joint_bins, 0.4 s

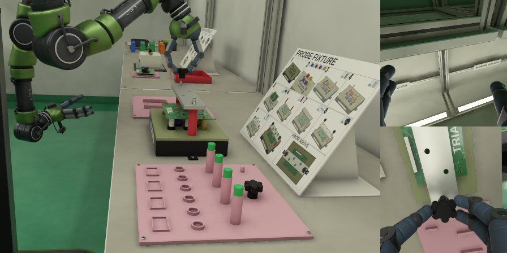R joints -34 8 117 -25 -92 -148, 474 -10 177, 0 -1 -100, -99 10 0, 28, tips 0 -23 145, 12 22 147, -12 22 147. L joints -8 -20 22 -113 -108 93, 148 365 -29, 91 27 31, -33 94 13, 126, tips 0 75 145, 12 -74 147, -12 -74 147. Torso joints 709. Base. Camera 312 -1118 325, 17 95 -28, 99 -16 6

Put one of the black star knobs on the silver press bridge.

126 128 127 128 130 129 28 128 128 128 128 128 128 128 128 128 128 128 128 128 128 128 255 128 128 128 128 128 128 128 128 128 128 128 128 128
